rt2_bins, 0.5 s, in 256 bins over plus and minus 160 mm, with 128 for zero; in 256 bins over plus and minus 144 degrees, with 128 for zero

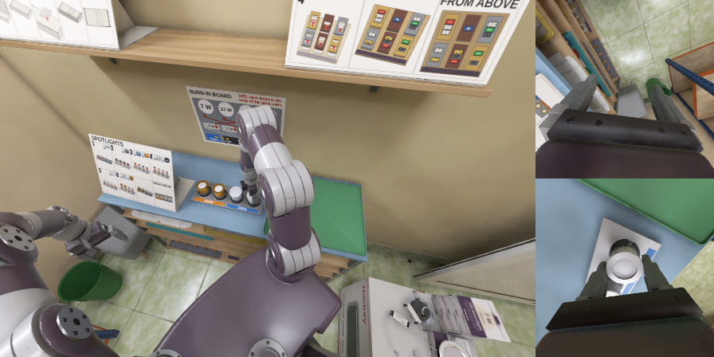R 389 -315 71, -1 1 -100, -93 36 1, 59. L 536 229 129, 0 0 -100, 0 100 0, 94. Base. Head -42 53. Camera -2 -50 818, 45 -41 -80, -67 -74 0

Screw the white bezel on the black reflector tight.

0 128 128 127 128 128 111 117 128 128 128 128 128 128 0 128 128 128 128 128
